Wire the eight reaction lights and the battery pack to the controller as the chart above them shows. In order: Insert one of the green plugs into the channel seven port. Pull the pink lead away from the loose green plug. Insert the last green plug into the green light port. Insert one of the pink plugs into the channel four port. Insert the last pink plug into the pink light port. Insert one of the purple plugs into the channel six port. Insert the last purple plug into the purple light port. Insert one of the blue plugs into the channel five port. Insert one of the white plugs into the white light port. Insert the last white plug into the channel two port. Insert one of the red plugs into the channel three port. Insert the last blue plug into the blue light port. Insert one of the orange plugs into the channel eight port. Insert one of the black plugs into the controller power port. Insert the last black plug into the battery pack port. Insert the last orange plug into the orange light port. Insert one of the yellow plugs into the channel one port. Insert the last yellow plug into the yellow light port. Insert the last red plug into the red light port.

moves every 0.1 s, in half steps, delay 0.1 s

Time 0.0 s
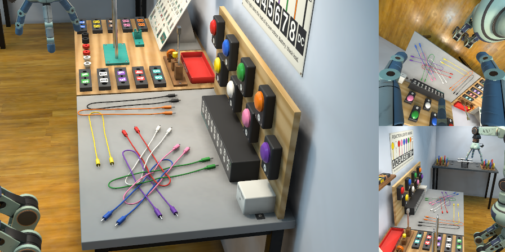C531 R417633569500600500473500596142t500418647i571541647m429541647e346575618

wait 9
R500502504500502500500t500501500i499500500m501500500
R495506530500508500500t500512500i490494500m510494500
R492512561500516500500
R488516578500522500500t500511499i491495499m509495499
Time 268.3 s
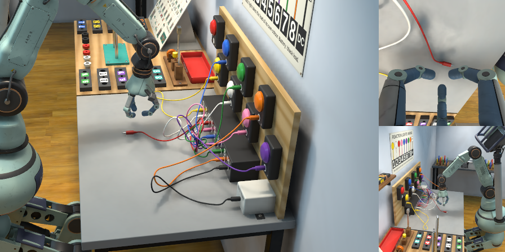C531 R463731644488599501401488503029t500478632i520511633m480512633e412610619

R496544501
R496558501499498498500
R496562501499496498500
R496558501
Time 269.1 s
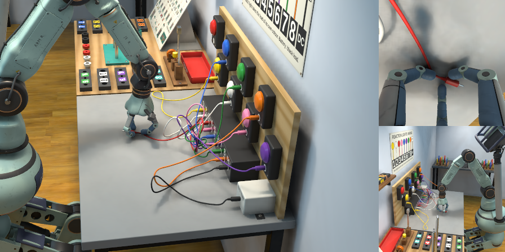C531 R462750644489599499401489501028t500479630i520511633m480512633e424617624

Rt500498503
Rt500497504
Rt500496505
R496506500t500496506
R496500500
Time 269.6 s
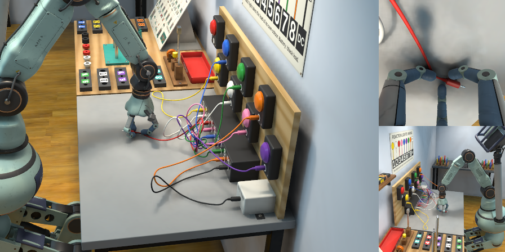C531 R462750644489599499401489501028t500479630i520511633m480512633e424617624

R496494500t500495506
R493492503
R491496504
R493504503
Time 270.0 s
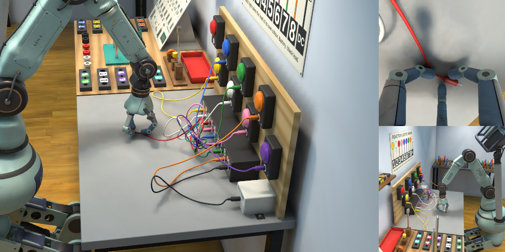C531 R461749645489599499401489501030t500476635i520511633m480512633e422616623

R496512501
R498516501t500500501
R496518501t500500501
hold
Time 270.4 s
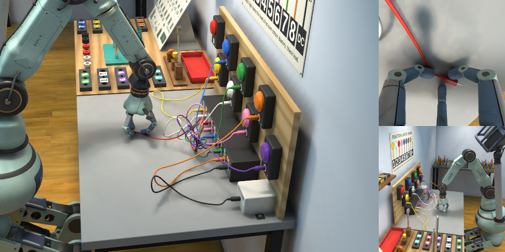C531 R461750645489599500401489501030t500476633i520511633m480512633e423616624

R494514500t500499503
hold
Rt500499504
Ri492496502m507495502
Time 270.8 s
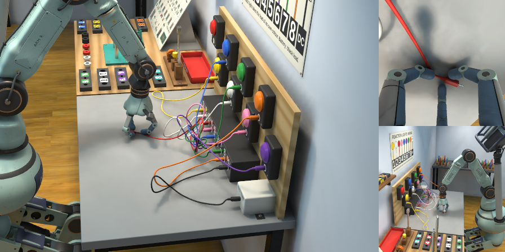C531 R461750645490600500401490501030t500477631i520511633m480512633e423616624

hold
Rt500499504i492496502m508495502
Ri490494499m510495499
Ri490494497m511494497
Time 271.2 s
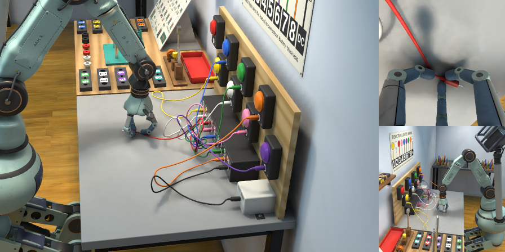C531 R461750645490600500400490501019t500477632i513507635m487507636e423616624

Ri489494496m511494496
Ri488495494m513495494
Ri486497492m514496492
Ri485498491m514497491
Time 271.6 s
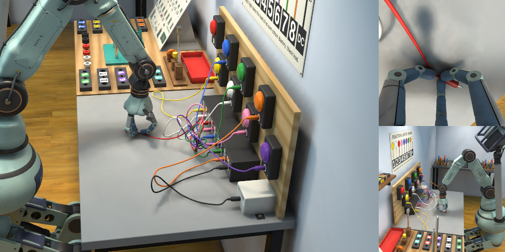C531 R461750645490599500401490501010t500477632i508501635m492503635e423616624

hold
hold
R494506500
R494498502500504504500
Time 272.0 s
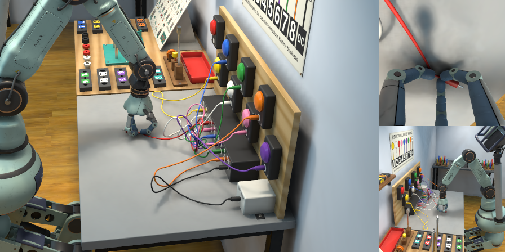C531 R461750645490599500401490501010t500477632i508501635m492502635e422616624

R494486507501522504500
R492474512501542502500
R494458522501552502500
R494446534501552502500
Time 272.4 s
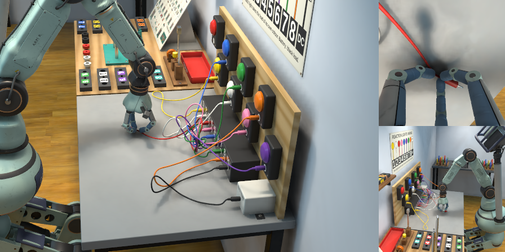C531 R460745647489599502403489522010t500477635i508501635m492502635e418613622

R498444544501552502500
R499446548500550500500
R502448549500540500500
R505448552503530501500
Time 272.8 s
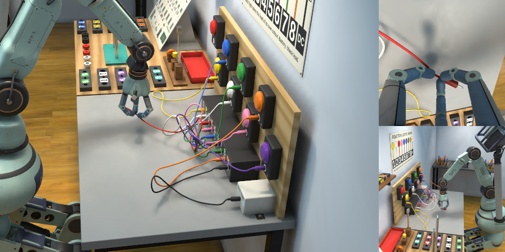C531 R459733656491599506418489556010t500477635i508501635m492502635e412609622

R510450552503526501500
R512450553500524500500
R517454554500522500500
R521456554501522502500
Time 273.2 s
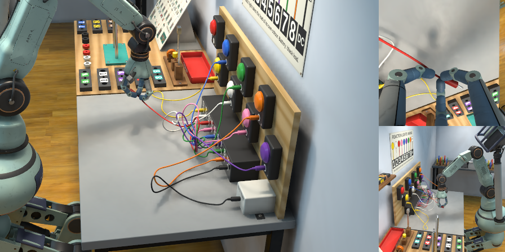C531 R462722668492599508431489571010t500477635i508501635m492502635e409609623

R523458553501524502500
R525458553502524499500
R525458553502522499500
R527460554500522500500
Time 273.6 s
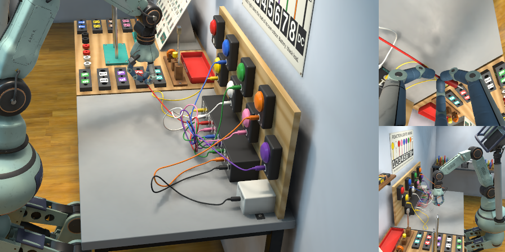C531 R467713679494599510444489582010t500477635i508501635m492502635e411610626

R532462554500522500500
R534462553502522499500
R532464550502520499500
R531468546502518499500
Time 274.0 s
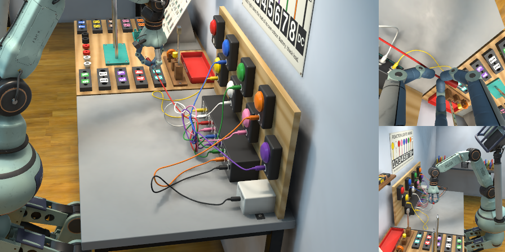C531 R474704691495599510459489590010t500477635i508501635m492502635e415614632

R528476538502514499500
R520482529500510500500
R510490515
hold
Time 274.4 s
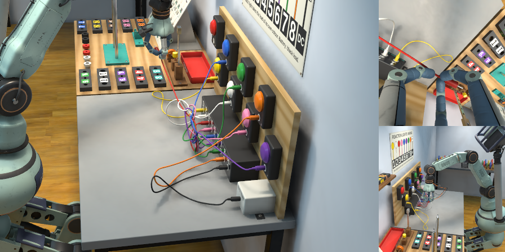C531 R479699698496599511467489594010t500477635i508501635m492502635e418617636

hold
hold
hold
R505498507500504500500
R510494515500506500500
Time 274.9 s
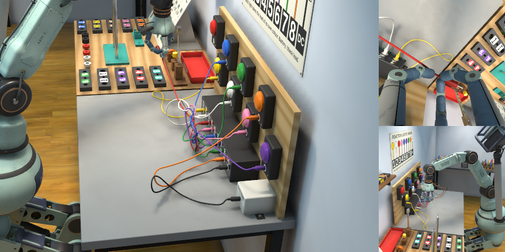C531 R480699699496599511468489594010t500477635i508501635m492502635e419617636

R518492523502508499500
R522488530502512499500
R523488532500514500500
R523488532500512500500
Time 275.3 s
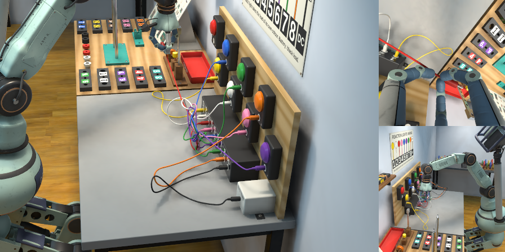C531 R484697705497599511476488596010t500476635i508500635m492502635e422621640

R523488532502512499500
R523486532502512499500
R523486532500512500500
R522488530500512500500
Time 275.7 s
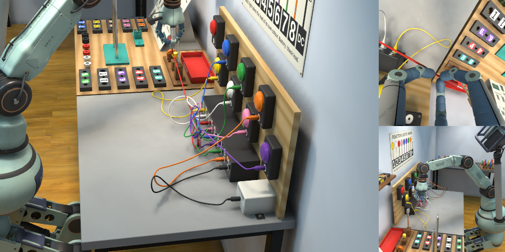C531 R489694711498599512485488598010t500476635i508500635m492501635e426627646

R518492525502510499500
R514494518502508499500
hold
R503498503
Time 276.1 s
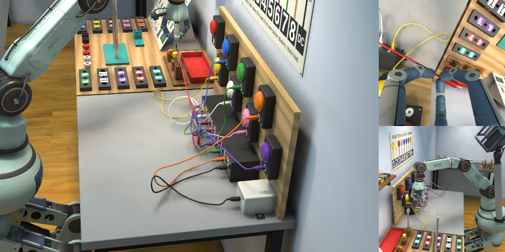C531 R492692715499599513491487599010t500476635i508500635m492501635e429632649

hold
hold
R505500496500516500500
R512500493502534499500
R519502488502550499500
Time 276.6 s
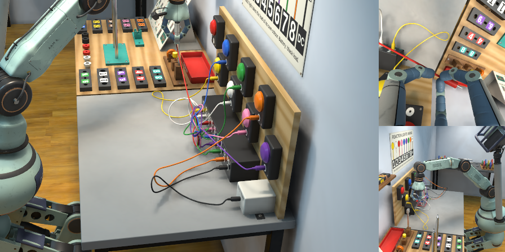C531 R493692715500599513499487599010t500476635i508500635m492501635e429631648

R523502487503560501500
R525502488504564499500
R526502490504564499500
R528502494502564499500
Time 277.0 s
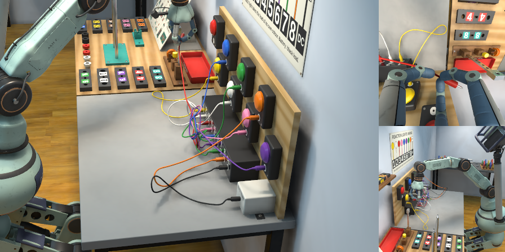C531 R499693712507599514542485589010t500476635i508500635m492501635e429630647

R528504495502564499500
R530504499501566497500
R530500499503566497500
R529502502503566497500
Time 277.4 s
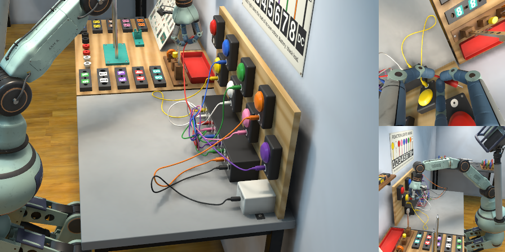C531 R505693711513599510579483559010t500476635i508500635m492501635e431634649

R527502504501562497500
R524500506499546498500
R521500505499530498500
R517500504501514497500
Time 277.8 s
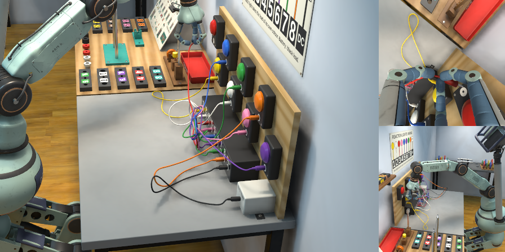C531 R511694712518598504595482524010t500476635i508500635m492501635e434641653

R510500503
R504500500
hold
hold
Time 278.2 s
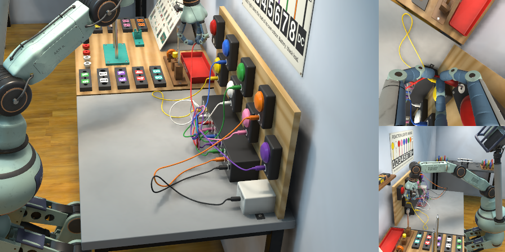C531 R513694712519598504596481520010t500476635i508500635m492502635e435643654

hold
R500504500500518500500
R502506499500534500500
R502506499500526500500
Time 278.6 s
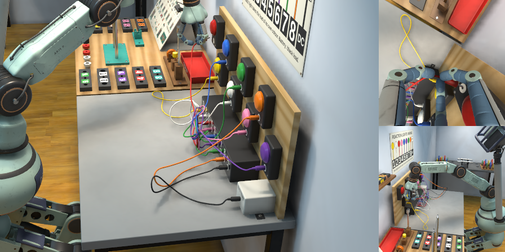C531 R513694712519598502598481508010t500476635i508500635m492502635e435644655

R500502500
hold
hold
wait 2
R503500501
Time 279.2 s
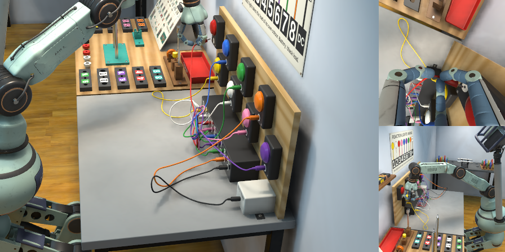C531 R513695712519598501598481504010t500476635i508500635m492502635e436645655

R507500502
R511504500
R513508495
R514510492
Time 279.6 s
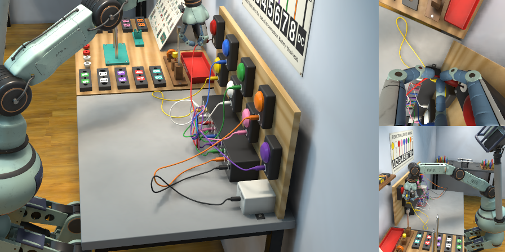C531 R515696712519598501598481505010t500476635i508500635m492502635e437648656

R512508493
R507500497
R503492501
R503488503
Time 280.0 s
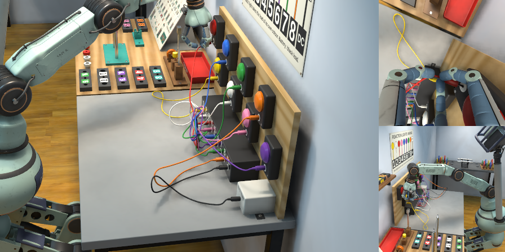C531 R517696711519598501598481505010t500476635i508499635m492501635e438650656

R504486505
R507484502500498500500
R508484499e517568521
R506490498499498498500e514552520
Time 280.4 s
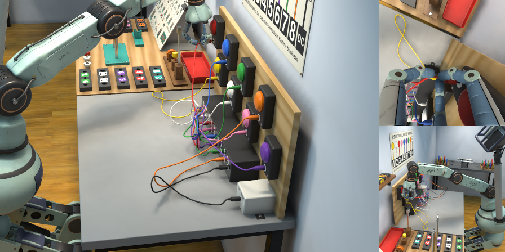C531 R517692711519598501598481505011t500476635i507497634m491499635e441659660

Re506520509
hold
R500500500500500500500
R503500501e496492495
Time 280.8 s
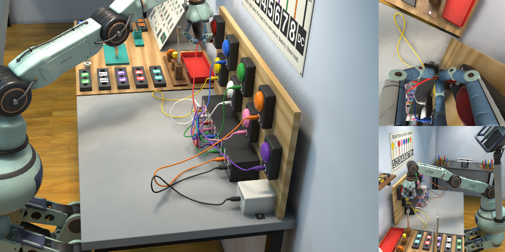C531 R518692711519598501598481506011t500476635i507498634m491500635e442662661

R508496503502498493500e482434481
R510496503500494485500
R506496500501494480500
R509498501503494480500
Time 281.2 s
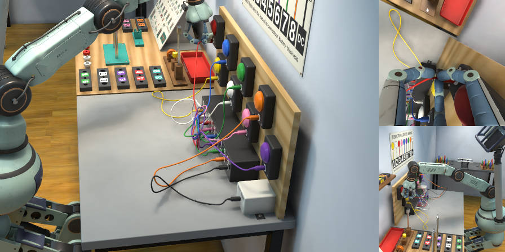C531 R519692711527596502596473509011t500476635i507496633m491498634e436645655

R511498502503492480500
R519496503504488473500
R525496503505486470500
R529496504503488481500
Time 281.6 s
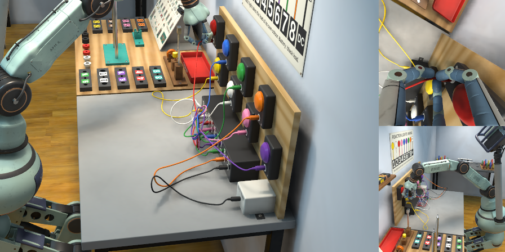C531 R520692712543590507589456515016t500476636i506491631m490493632e430633649

R532496505
R527498504500498496500
hold
R520498503501498497500
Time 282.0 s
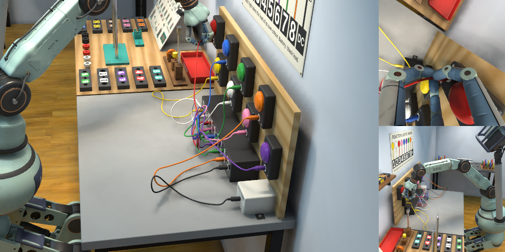C531 R522692712546589508587454518021t500474636i507487629m491488629e430633649

hold
hold
R509500501
R500502500
